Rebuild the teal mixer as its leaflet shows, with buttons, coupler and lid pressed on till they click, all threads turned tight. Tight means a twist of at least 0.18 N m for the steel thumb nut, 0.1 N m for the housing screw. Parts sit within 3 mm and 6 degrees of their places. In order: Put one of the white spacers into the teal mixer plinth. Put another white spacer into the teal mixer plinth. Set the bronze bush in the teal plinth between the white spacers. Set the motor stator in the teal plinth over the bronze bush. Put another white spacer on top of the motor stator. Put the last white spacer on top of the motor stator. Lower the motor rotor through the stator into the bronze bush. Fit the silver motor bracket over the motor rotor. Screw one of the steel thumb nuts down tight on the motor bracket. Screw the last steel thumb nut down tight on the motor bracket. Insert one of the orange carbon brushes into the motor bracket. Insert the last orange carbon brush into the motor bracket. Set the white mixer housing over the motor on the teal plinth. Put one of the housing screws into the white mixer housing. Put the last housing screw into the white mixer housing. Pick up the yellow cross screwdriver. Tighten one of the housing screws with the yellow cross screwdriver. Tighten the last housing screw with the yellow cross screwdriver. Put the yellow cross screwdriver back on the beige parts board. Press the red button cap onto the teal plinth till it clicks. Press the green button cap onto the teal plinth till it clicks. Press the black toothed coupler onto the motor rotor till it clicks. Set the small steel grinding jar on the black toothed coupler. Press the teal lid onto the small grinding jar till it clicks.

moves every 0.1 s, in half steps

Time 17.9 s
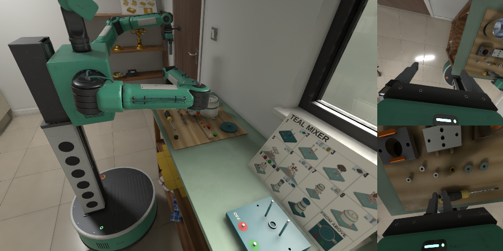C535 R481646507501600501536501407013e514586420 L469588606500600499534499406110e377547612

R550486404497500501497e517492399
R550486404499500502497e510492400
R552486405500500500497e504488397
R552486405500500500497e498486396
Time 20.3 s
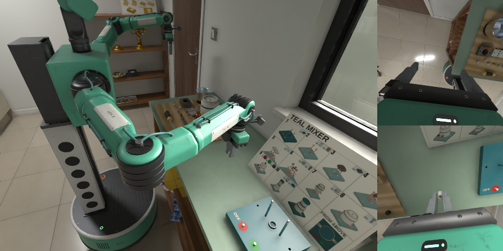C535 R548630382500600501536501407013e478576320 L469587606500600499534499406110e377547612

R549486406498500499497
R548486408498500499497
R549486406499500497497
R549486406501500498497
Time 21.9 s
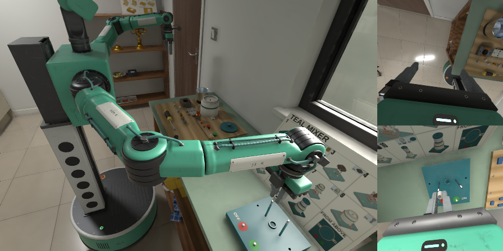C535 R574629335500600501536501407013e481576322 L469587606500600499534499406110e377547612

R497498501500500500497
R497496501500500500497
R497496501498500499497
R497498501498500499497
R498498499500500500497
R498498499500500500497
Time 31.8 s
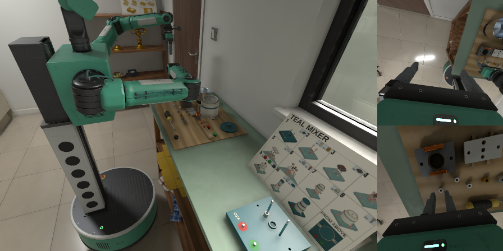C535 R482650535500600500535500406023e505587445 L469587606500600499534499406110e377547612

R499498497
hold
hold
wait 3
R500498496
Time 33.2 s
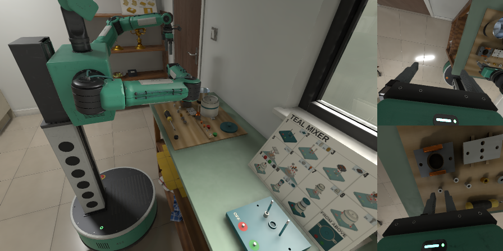C535 R482650534501600500535500406023e505587445 L469587606500600499534499406110e377547612

R499518497
R499536497
R499538497
R498530499
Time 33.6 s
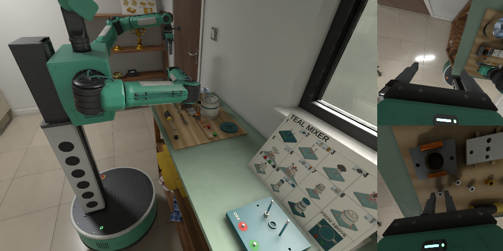C535 R482656534501600500535500406023e505591445 L469587606500600499534499406110e377547612

R499516497
R499504497
hold
R499498497500500500487
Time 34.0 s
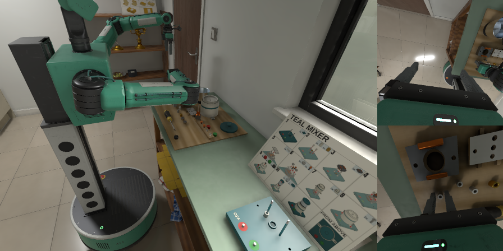C535 R482658535501600500535500406023e504592445 L469587606500600499534499406110e377547612

hold
hold
hold
R499496497
R499482497
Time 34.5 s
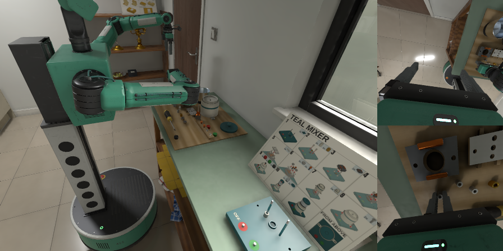C535 R482658534501600500535500406013e504592445 L469587606500600499534499406110e377547612

R499466497
R499462497
R498468499
R496482498
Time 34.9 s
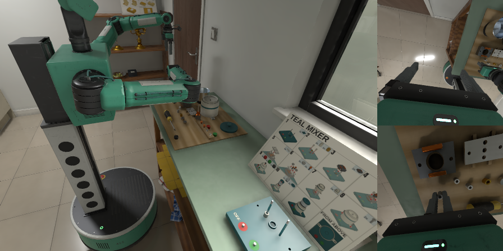C535 R482651535501600500535500406013e505589445 L469587606500600499534499406110e377547612

hold
hold
hold
R512492470e512490479
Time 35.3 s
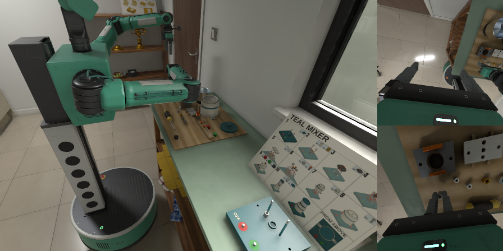C535 R482651534501600500535500406013e505588445 L469587606500600499534499406110e377547612

R525484441
R538482418
R543486405
R545488400499500502500
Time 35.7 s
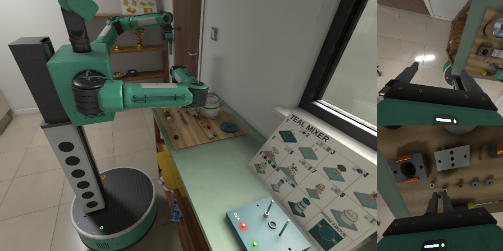C535 R491648516501600501535500406013e512586428 L469587606500600499534499406110e377547612

R545486400e525490401
R544486401e519486404
R544486399e513484402
R544488399
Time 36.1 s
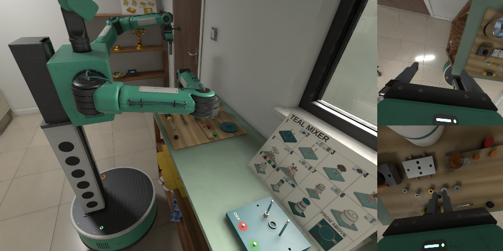C535 R501645494500600501535500406013e517583405 L469588606500600499534499406110e376547612

R545486400
R545488400
R546488398
R544488399e484486403
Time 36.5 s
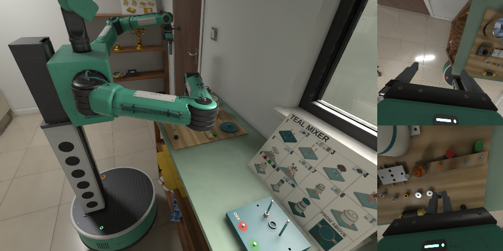C535 R511643472500600501535500406013e515582381 L469587606500600499534499406110e376547612

R544486399
R545486400
R545486400
R545488400
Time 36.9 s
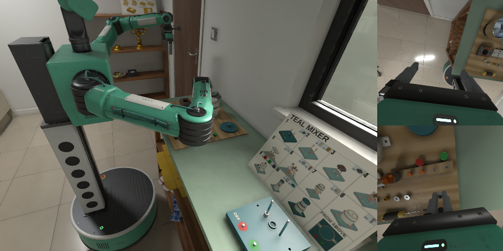C535 R521640450500600501535500406013e509580360 L469587606500600499534499406110e376547612

R545488400e461488421 Le507498499
R544486399e460484424
R544486399
R544486399
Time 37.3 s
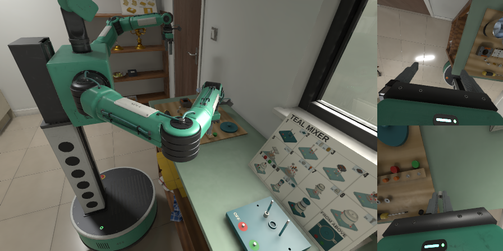C535 R531637428500600501535501406013e499578342 L469587606500600499534499406110e377547612

R545486400
R545488400
R544488399
R543486401e464494460
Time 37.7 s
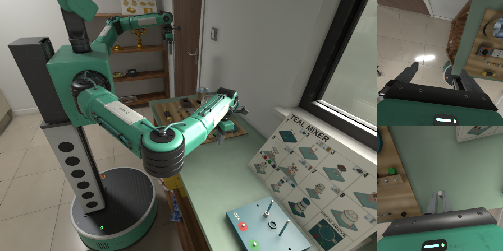C535 R541635406500600500535500406013e489578330 L469587606500600499534499406110e377547612

R543486401e468492466
R544486401e470496471
R544488401e473498478
R543488401e478496482
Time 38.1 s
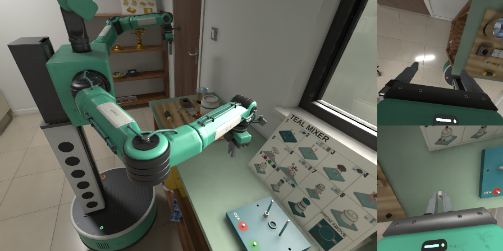C535 R551632384500600501535501406013e482576323 L469587606500600499534499406110e377547612

R543486401
R543486401
R543486401
R543486401
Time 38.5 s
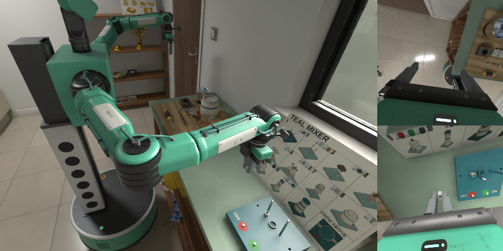C535 R561629362500600500535501406013e478576320 L469587606500600499534499406110e377547612

R544486403
R544488403
R544488403e515492514
R544486403e522490520
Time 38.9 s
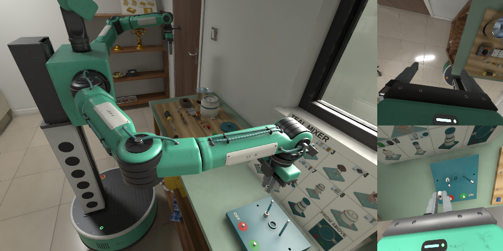C535 R571627340499600501535501406013e479576321 L469587606500600499534499406110e377547612

R543486405e530490526
R540492410
R535496421
R521512453
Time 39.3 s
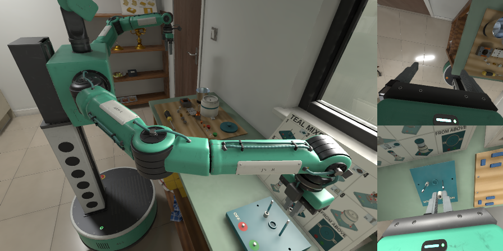C535 R579626321500600501535501406013e486574326 L469587606500600499534499406110e377547612

R508524484
R501516498
R497504501
hold
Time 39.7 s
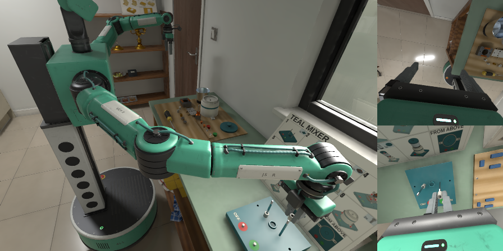C535 R580630320500600500535500406013e487576327 L469587606500600499534499406110e377547612

hold
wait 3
R497496505
hold
hold
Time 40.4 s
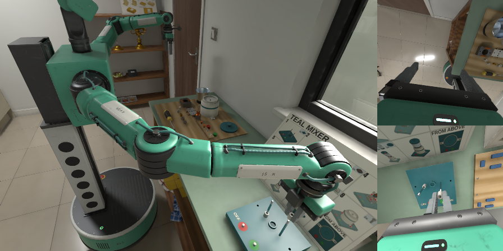C535 R580630320500600500535500406013e487576327 L469587606500600499534499406110e377547612

hold
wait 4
R496502498
R496506498
R498506499
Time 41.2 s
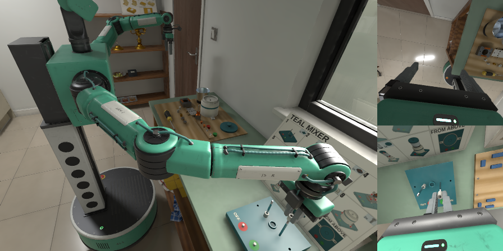C535 R580631320500600500535500406013e487576327 L469587606500600499534499406110e377547612

R497506501
R497508501
R497508501
R497508501
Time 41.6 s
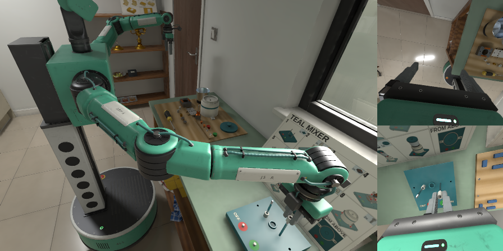C535 R580633320500600500535500406013e487577327 L469587606500600499534499406110e377547612

R497510501
R497510501
R498508499
R498508499
